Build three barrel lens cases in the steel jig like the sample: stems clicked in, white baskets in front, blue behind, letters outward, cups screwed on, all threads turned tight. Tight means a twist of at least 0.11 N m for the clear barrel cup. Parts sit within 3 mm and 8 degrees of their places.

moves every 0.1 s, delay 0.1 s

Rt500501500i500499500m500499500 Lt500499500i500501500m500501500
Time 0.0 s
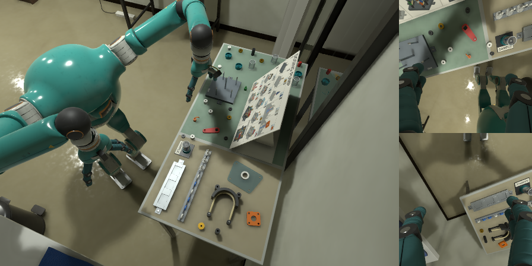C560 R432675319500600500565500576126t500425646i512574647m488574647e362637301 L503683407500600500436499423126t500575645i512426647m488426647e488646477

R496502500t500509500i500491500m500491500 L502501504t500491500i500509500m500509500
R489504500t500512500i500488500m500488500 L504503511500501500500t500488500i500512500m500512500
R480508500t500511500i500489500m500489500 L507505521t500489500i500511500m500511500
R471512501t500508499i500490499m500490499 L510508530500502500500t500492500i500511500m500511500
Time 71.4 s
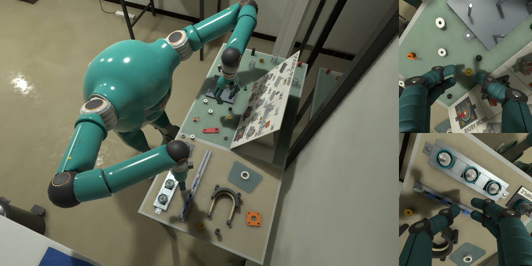C560 R489719327498600502485498599016t500483645i512517647m488516646e422656295 L531716419500600500593500536030t500524645i512477647m488477647e551658491

R529512521499510499500e535500507
R520521514500508499500e525504505
R511524507500505499500e514508501
R505522504499503499500
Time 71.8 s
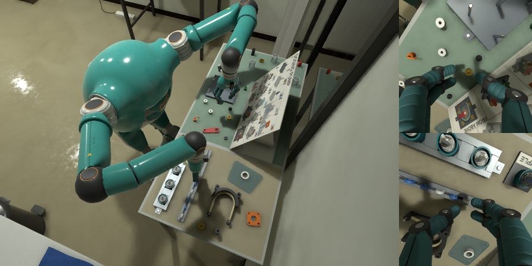C560 R499727334499600501497499600016t500483645i512517647m488516646e435657298 L531715419500600499593500536030t500524645i512477647m488477647e551658491

R501517501
R500510500
R500505500
hold
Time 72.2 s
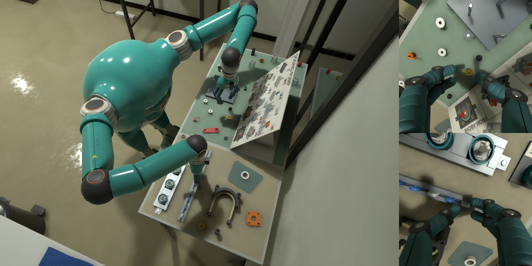C560 R499732335500600500498500600016t500483645i512517647m488516646e436660298 L531715419500600499593500536030t500524645i512477647m488477647e551658491

hold
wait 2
R500505500
R500510500
R500512500
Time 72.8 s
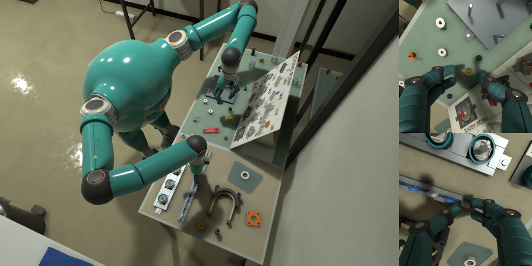C560 R499733335500600500498500600016t500483645i512517647m488516646e436661297 L531715419500600499593500536030t500524645i512477647m488477647e551658491

R500512501
R500510501
R500506500
hold
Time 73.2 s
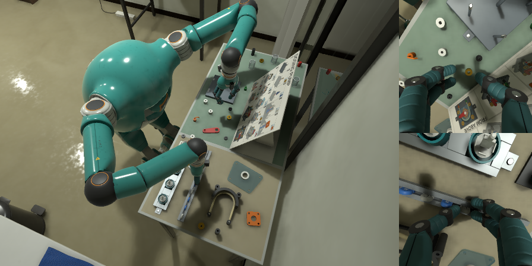C560 R499738335500600500498500600016t500483645i512517647m488516646e437663297 L531715419500600499593500536030t500524645i512477647m488477647e551658491

hold
hold
Rt500505500i500494500m500495500
hold
R500501500t500505500i500494500m500495500
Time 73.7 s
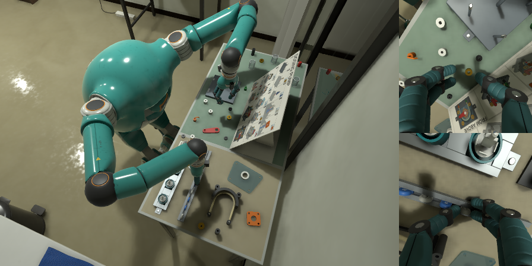C560 R499738335500600500498500600012t500485646i512514647m488514647e437663297 L531715419500600499593500536030t500524645i512477647m488477647e551658491

Rt500499500i500494500m500500499
Ri500494499m500500499
Rt500502499i500496499m500498499
Rt500505498m500495499
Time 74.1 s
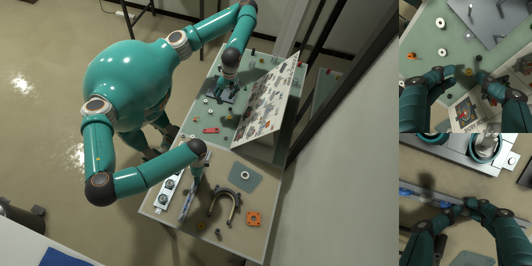C560 R499738335500600500498500600009t500485646i512507647m488515647e437663297 L531715419500600499593500536030t500524645i512477647m488477647e551658491

hold
Ri500500499
Rt500504499m500496499
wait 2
R500495500t500503499
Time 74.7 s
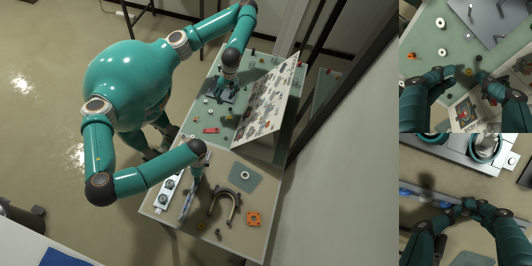C560 R499738335500600500498500600007t500487645i512506645m488514647e437663297 L531715419500600499593500536030t500524645i512477647m488477647e551658491

R499488500m500497499
R499478500i500501500
R497470501t500502500i500501501e491483502
R487465504
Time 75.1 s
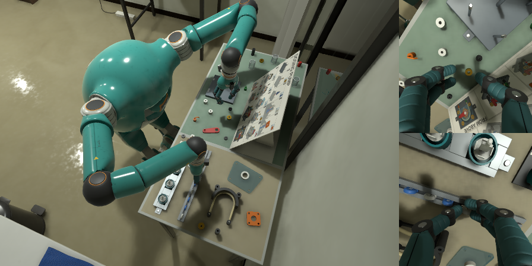C560 R499731335500600500498500600007t500487645i512507645m488514647e435659298 L531716419500600499593500536030t500524645i512477647m488477647e551658491

R475466508
R465478511
R459493513
R462505512
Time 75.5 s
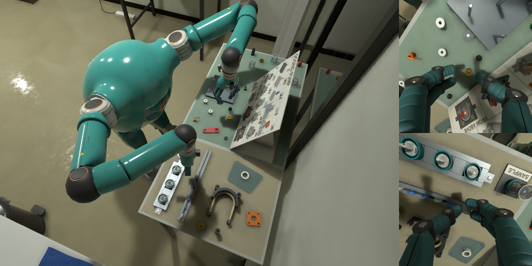C560 R486720339500600500498500600008t500486646i512507646m488514647e424654296 L531715419500600499593500536030t500524645i512477647m488477647e551658491

R469511510
R479515506500501501500e489502498
R489517503e497503499
R496515502e501503499
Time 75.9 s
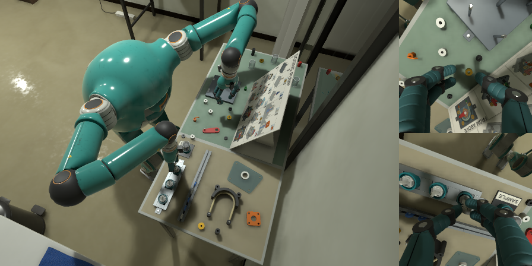C560 R474725342500600499498501600007t500486646i512507646m488514647e418655295 L531715419500600499593500536030t500524645i512477647m488477647e551658491

R499511500e502504499
R500505500
hold
hold
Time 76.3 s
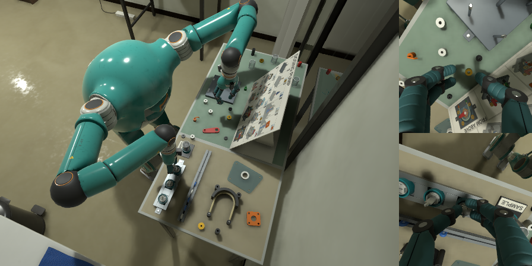C560 R474728343500600500499500600008t500486646i512507646m488514647e419656295 L531715419500600499593500536030t500524645i512477647m488477647e551658491

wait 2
R501502499498496500500
R502503498496494499500
R502504499496496498500
R502504499498499497500
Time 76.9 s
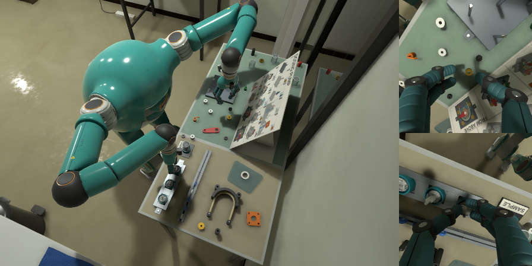C560 R474729342501600496493504600007t500486646i512507646m488514647e420657295 L531715419500600499593500536030t500524645i512477647m488477647e551658491

R501504500499500498500
R501503500
R501503500500500499500
R500503499t500502499
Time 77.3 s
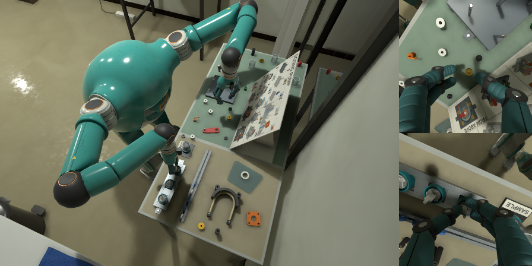C560 R475731342503600494493506600007t500486646i512507646m488514647e420657295 L531715419500600499593500536030t500524645i512477647m488477647e551658491

R500503499501500502500
R501503500501500504500
R501502500501501504500m500497499
R501502500501502503500
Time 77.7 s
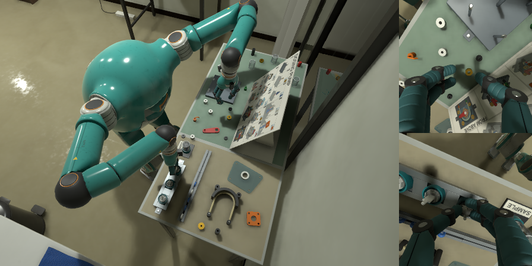C560 R475732342500600496493504600008t500486646i512507646m488514647e422658295 L531715419500600499593500536030t500524645i512477647m488477647e551658491

R500501500501502502500
hold
hold
Rm500498500
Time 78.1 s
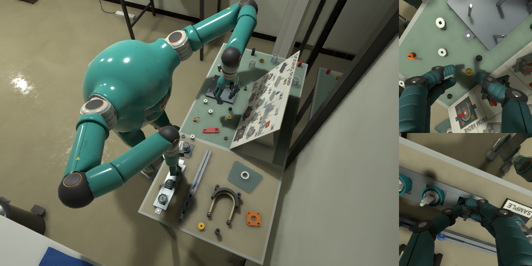C560 R475733342497600497495503600008t500486646i512507646m488514647e423658295 L531715419500600499593500536030t500524645i512477647m488477647e551658491

Rt500501500m500499500
Rt500499500i500501500m500501500
Rt500497500i500503500m500502500
R501499500t500496500i500504500m500504500
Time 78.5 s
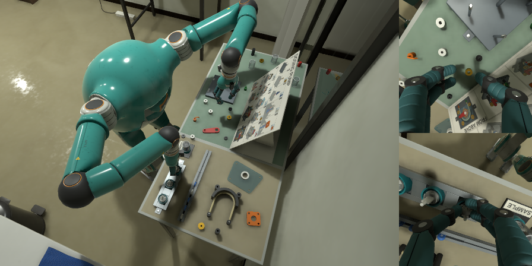C560 R475732342498600497495503600009t500485646i512508646m488515647e423658295 L531715419500600499593500536030t500524645i512477647m488477647e551658491

R501497500i500504500
R500492500i500506500m500501499
R500485500t500500499m500499499
R502476497
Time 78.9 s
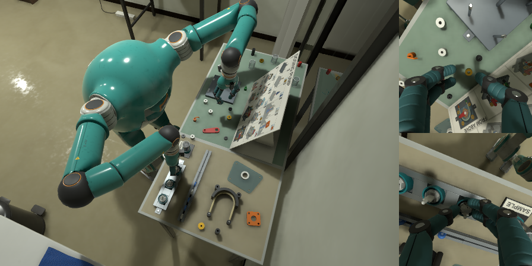C560 R475730342498600497495503600016t500482646i512513646m488518647e422657295 L531716419500600499593500536030t500524645i512477647m488477647e551658491

R505471492m500499500
R515474480501501499500e493493502
R525482467e497496501
R528494462501501499500
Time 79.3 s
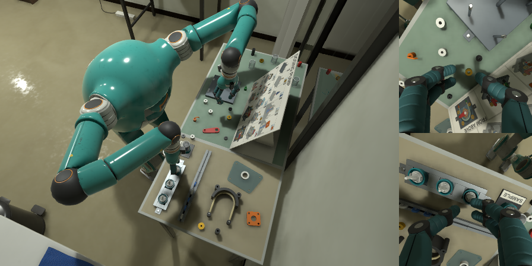C560 R480719335499600498496502600016t500483645i512515646m488517646e419654296 L531715419500600499593500536030t500524645i512477647m488477647e551658491

R527506464502501499500
R522517471
R515524480500501499500
R509524489500501499500
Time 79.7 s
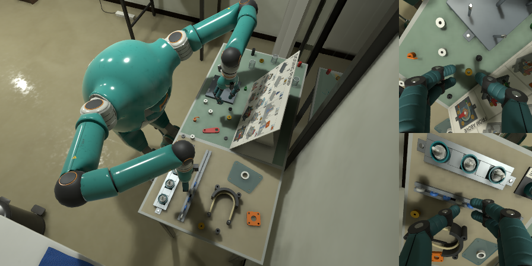C560 R491723321499600500497500600016t500483645i512515646m488516646e423658295 L531716419500600499593500536030t500524645i512477647m488477647e551658491

R504521494
R502516498
R500510500
R500505500
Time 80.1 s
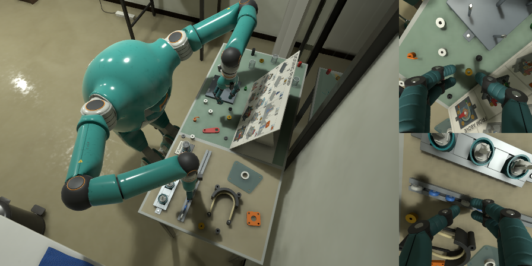C560 R493731319500600500498500600016t500483645i512515646m488516646e424662294 L531715419500600499593500536030t500524645i512477647m488477647e551658491

hold
hold
hold
hold
R500505500e499498500
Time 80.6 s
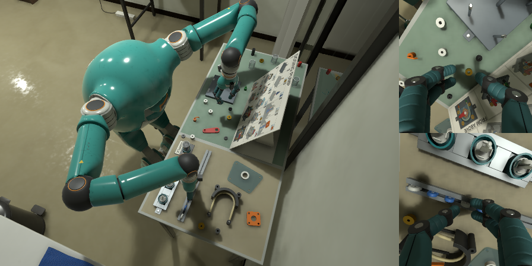C560 R493732319500600500498500600016t500483645i512515646m488516646e424662294 L531715419500600499593500536030t500524645i512477647m488477647e551658491

R500510500
R500512500
R499513500
R500510500
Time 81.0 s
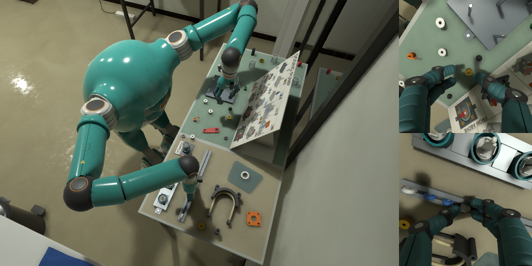C560 R493737319500600500498500600016t500483645i512515646m488516646e424663294 L531716419500600499593500536030t500524645i512477647m488477647e551658491

R500506500
hold
hold
Rt500504500i500496500m500496500
hold
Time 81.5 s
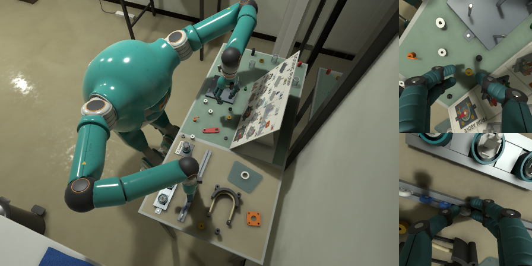C560 R493738319500600500498500600015t500483645i512515646m488516646e424664294 L531715419500600499593500536030t500524645i512477647m488477647e551658491

Rt500504500i500496500m500495500
Rt500499500i500495500m500501500
Rt500499500
Ri500495500m500501500
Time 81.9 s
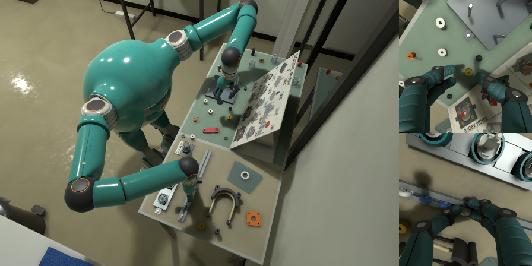C560 R493738319500600500498500600011t500484645i512509647m488515647e424664294 L531715419500600499593500536030t500524645i512477647m488477647e551658491

Ri500495500
Rt500501500i500499500m500499500
Rt500504499i500499499m500497499
hold
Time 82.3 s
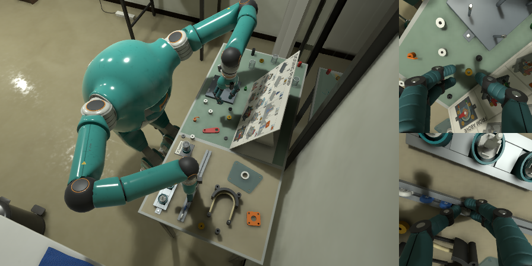C560 R493738319500600500498500600008t500485645i512506646m488515647e424664294 L531715419500600499593500536030t500524645i512477647m488477647e551658491

Rm500497499
hold
hold
R500495500t500502499
R500488500t500501499
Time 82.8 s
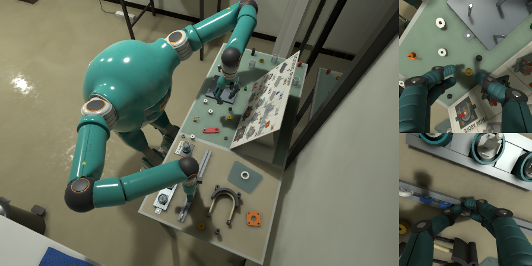C560 R493737319500600500498500600007t500486645i512506646m488515646e424663294 L531716419500600499593500536030t500524645i512477647m488477647e551658491

R499478500t500501500m500498500
R496470501
R487465505t500501500i500501501
R476466509e477484503
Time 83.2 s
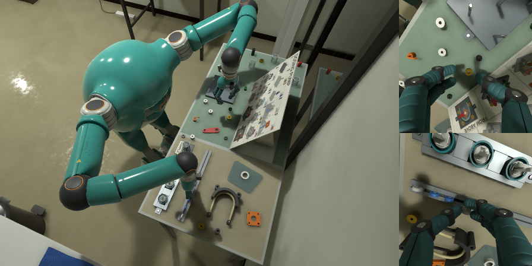C560 R490725320500600500498500600008t500486645i512506646m488515647e420659294 L531716419500600499593500536030t500524645i512477647m488477647e551658491

R466478512
R459493514
R462505513500500501500
R470511510
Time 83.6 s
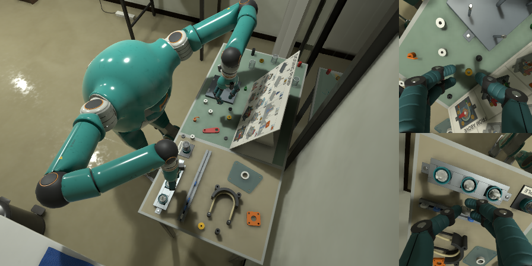C560 R474720325500600499498501600008t500486645i512507647m488515647e406657294 L531715419500600499593500536030t500524645i512477647m488477647e551658491

R480515507
R489517504
R495515501
R499510500
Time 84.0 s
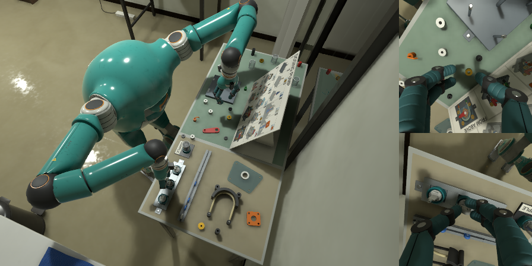C560 R468727327500600500498500600008t500486645i512507647m488515647e402659294 L531715419500600499593500536030t500524645i512477647m488477647e551658491

R500505500
hold
hold
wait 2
R501502499500498499500
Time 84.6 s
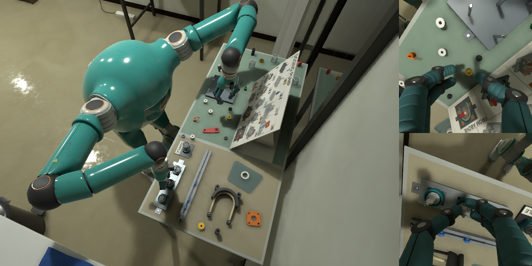C560 R468728327500600500498500600008t500486645i512507647m488515647e402660294 L531715419500600499593500536030t500524645i512477647m488477647e551658491

R502504498501496497500
R502505498500497496500
R501504499499499497500
R501504500500499498500
